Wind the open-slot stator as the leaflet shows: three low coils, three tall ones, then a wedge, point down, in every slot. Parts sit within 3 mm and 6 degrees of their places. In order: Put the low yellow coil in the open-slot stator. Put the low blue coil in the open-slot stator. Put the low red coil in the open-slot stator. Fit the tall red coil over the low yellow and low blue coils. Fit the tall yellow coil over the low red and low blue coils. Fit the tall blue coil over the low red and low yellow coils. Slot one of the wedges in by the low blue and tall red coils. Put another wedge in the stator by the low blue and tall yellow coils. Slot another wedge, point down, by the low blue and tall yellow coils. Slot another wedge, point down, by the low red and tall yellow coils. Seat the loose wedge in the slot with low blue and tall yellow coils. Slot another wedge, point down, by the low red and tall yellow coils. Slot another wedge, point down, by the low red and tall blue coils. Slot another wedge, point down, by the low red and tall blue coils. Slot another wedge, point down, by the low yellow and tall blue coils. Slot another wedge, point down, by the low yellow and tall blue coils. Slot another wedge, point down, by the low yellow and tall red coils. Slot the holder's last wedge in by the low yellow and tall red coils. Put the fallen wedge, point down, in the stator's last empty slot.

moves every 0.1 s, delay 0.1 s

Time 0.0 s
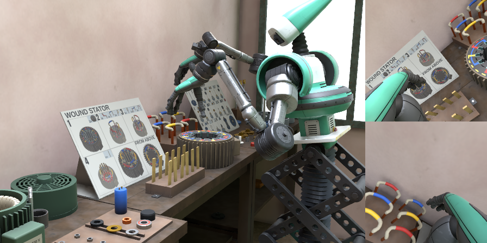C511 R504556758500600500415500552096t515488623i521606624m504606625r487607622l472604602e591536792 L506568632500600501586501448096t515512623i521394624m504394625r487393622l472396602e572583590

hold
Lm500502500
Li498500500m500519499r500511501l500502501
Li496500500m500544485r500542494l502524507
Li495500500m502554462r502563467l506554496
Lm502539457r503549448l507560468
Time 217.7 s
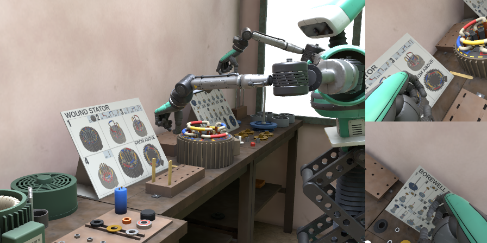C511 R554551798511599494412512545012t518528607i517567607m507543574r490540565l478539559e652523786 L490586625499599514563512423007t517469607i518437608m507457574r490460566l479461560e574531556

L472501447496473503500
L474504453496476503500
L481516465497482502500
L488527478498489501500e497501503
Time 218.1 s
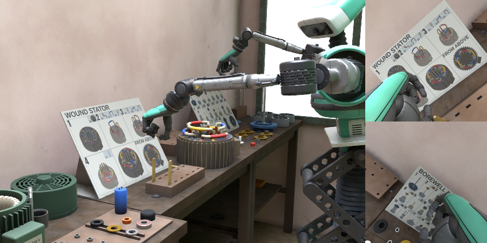C511 R554551798511599494412512545012t518528607i517567607m507543574r490540565l478539559e652523786 L479587604491599507586512450007t517469607i518437608m507457574r490460566l479461560e578530552

L494527490498495501500e496502504
L497518497499498501500
L500510499
hold
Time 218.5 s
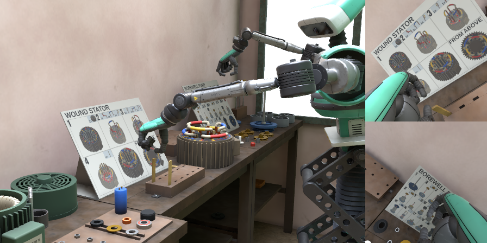C511 R554551798511599494412512545012t518528607i517567607m507543574r490540565l478539559e652523786 L476597600490599506589512456007t517469607i518437608m507457574r490460566l479461560e577531553

hold
hold
L502505500500501500500
L504511500500502500500
L503517500500502500500
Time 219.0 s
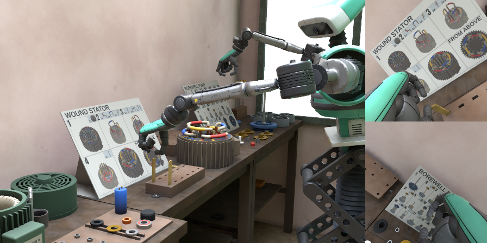C511 R554551798511599494412512545012t518528607i517567607m507543574r490540565l478539559e652523786 L477598600490599506589512456007t517469607i518437608m507457574r490460566l479461560e577532553

L500517500t500497500i500503500
L499512501t500495500i500506500
L499506501
Li501506500
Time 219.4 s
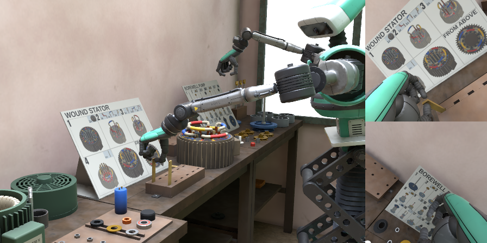C511 R554551798511599494412512545012t518528607i517567607m507543574r490540565l478539559e652523786 L477604600490599506588512455002t517466607i518441608m507457574r490460566l479461560e577534553

Li501506500
Lt501498499i501506499
hold
Lt500501499i500501499
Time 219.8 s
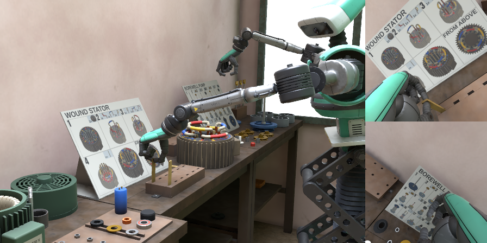C511 R554551798511599494412512545012t518528607i517567607m507543574r490540565l478539559e652523786 L477604600490599506588512455000t517464607i519448608m507457574r490460566l479461560e577535554

Lt500499499i500503498m500500498r500500498l500500499
Lt500497498m500500497r500500497l500500497
Li501504498m500500497l501500497
Lt501496498m500500497r500500497
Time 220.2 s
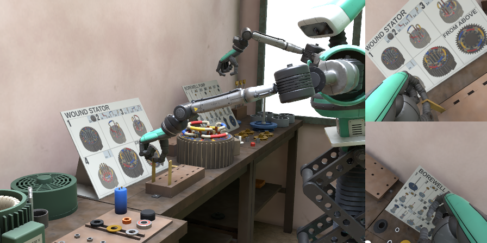C511 R554551798511599494412512545012t518528607i517567607m507543574r490540565l478539559e652523786 L477604600490599506588512455000t517464606i519448608m507457572r490460564l479461557e577535554

Lm500500497r500500497l501499498
Lt500496499m500500497r500500497l500500498
Lm500500497r500500497l500500498
L501499500
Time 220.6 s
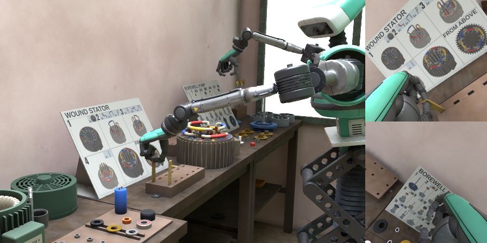C511 R554551798511599494412512545012t518528607i517567607m507543574r490540565l478539559e652523786 L477604600489599506588512455000t517464606i520449608m507456568r490460561l479461555e577535554

L501495500m500500497r500499498l500499498
L500489499
L500473500
L500459500m500499499r499499499l500499499
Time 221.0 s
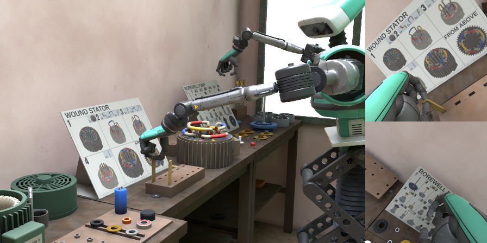C511 R554551798511599494412512545012t518528607i517567607m507543574r490540565l478539559e652523786 L477601600489599506588512455000t517463606i520448608m507456565r491459558l479460553e577534553

L500447500
L501442501e504481497
L501440503500501499500
L503441507500502499500
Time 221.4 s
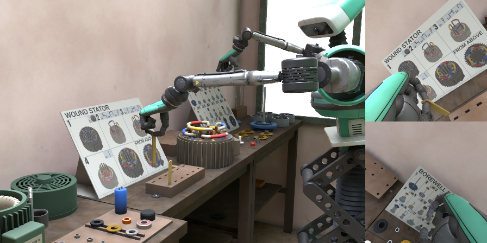C511 R554551798511599494412512545012t518528607i517567607m507543574r490540565l478539559e652523786 L477579601489599506588512454000t517463606i520448608m507456564r490458558l478459552e579529551

L508449518500506499500
L513458530500510500500
L519474541499514500500
L522487549500516500500e494492507
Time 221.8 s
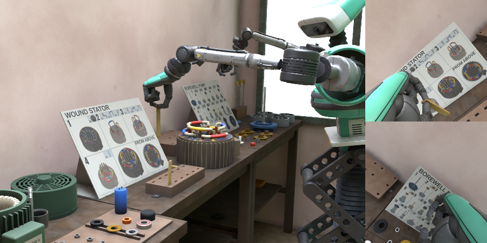C511 R554551798511599494412512545012t518528607i517567607m507543574r490540565l478539559e652523786 L481560609490599507583512446000t517463606i520448608m507455564r490458558l478459552e579523552

L524497553500517499500
L524499554500517499500
L525500554500518500500
L525500554501518500500e487496516
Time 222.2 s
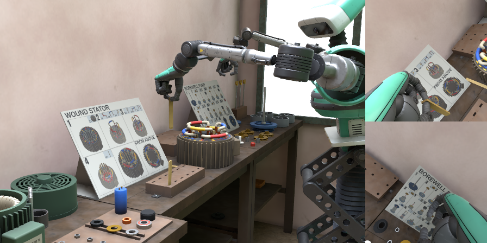C511 R554551798511599494412512545012t518528607i517567607m507543574r490540565l478539559e652523786 L491558631492599508568511427000t517463606i520448608m507455564r490458558l478459552e576521556

L525500554501518500500
L524499554500517500500
L525500554500517499500
L524500554501518499500
